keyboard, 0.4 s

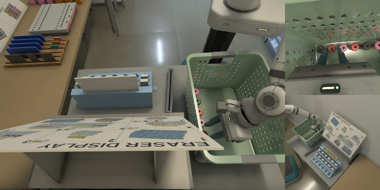R 184 543 169, -42 91 0, -1 0 100, 34. Camera 1427, -6 86 50, 100 7 0

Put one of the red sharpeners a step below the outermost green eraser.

> f8 s2 e1
